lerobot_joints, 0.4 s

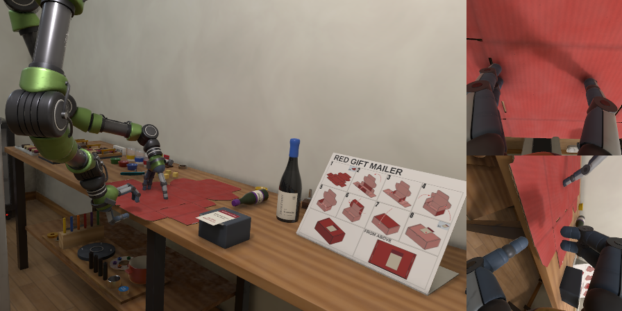R joints -49 -32 96 -18 -47 60, 323 -113 24, 88 5 -47, 48 -6 88, 46, tips 0 -32 130, 12 31 131, -12 31 131. L joints -14 11 66 41 -70 92, 505 41 16, 2 0 -100, 1 -100 0, 126, tips 0 75 145, 12 -74 147, -12 -75 147. Torso joints 792. Base. Camera -256 -1222 463, 67 72 -19, 74 -67 7
{"right_j1.pos": -49.5, "right_j2.pos": -32.2, "right_j3.pos": 95.9, "right_j4.pos": -18.3, "right_j5.pos": -47.4, "right_j6.pos": 60.1, "right_grip.pos": 36, "right_thumb_x.pos": 0.0, "right_thumb_y.pos": -32.2, "right_thumb_z.pos": 129.7, "right_index_x.pos": 11.5, "right_index_y.pos": 30.7, "right_index_z.pos": 130.6, "right_middle_x.pos": -11.5, "right_middle_y.pos": 30.7, "right_middle_z.pos": 130.6, "left_j1.pos": -14.5, "left_j2.pos": 11.2, "left_j3.pos": 65.7, "left_j4.pos": 41.0, "left_j5.pos": -69.7, "left_j6.pos": 92.2, "left_grip.pos": 100, "left_thumb_x.pos": 0.0, "left_thumb_y.pos": 75.4, "left_thumb_z.pos": 145.3, "left_index_x.pos": 11.5, "left_index_y.pos": -73.7, "left_index_z.pos": 146.7, "left_middle_x.pos": -11.5, "left_middle_y.pos": -74.8, "left_middle_z.pos": 146.6, "t1.pos": 792.2, "forward.pos": 0.0, "left.pos": 0.0, "turn_left.pos": 0.0}

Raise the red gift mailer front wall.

{"right_j1.pos": -39.5, "right_j2.pos": -29.2, "right_j3.pos": 95.9, "right_j4.pos": -11.4, "right_j5.pos": -49.8, "right_j6.pos": 45.6, "right_grip.pos": 36, "right_thumb_x.pos": 0.0, "right_thumb_y.pos": -31.7, "right_thumb_z.pos": 129.4, "right_index_x.pos": 11.5, "right_index_y.pos": 30.8, "right_index_z.pos": 130.5, "right_middle_x.pos": -11.5, "right_middle_y.pos": 30.8, "right_middle_z.pos": 130.5, "left_j1.pos": -14.3, "left_j2.pos": 10.9, "left_j3.pos": 64.3, "left_j4.pos": 41.6, "left_j5.pos": -69.2, "left_j6.pos": 91.4, "left_grip.pos": 93, "left_thumb_x.pos": 0.0, "left_thumb_y.pos": 64.9, "left_thumb_z.pos": 149.1, "left_index_x.pos": 11.5, "left_index_y.pos": -66.2, "left_index_z.pos": 149.5, "left_middle_x.pos": -11.5, "left_middle_y.pos": -61.8, "left_middle_z.pos": 150.6, "t1.pos": 791.5, "forward.pos": 0.0, "left.pos": -0.1, "turn_left.pos": 0.0}
